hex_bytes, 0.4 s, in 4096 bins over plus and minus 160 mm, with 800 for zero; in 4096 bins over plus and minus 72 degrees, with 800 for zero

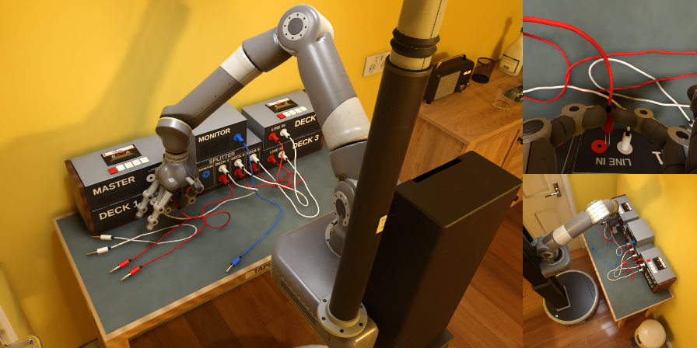R -201 917 966, -4 100 -3, -79 -6 -62, 6, tips 0 -17 158, 30 105 171, 0 12 161, -30 106 171. Camera 996, 3 63 78, 100 -4 0

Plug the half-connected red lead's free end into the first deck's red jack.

7327B190F8087F886AFFF80081C7E78007F08038007DB7D98007CE824
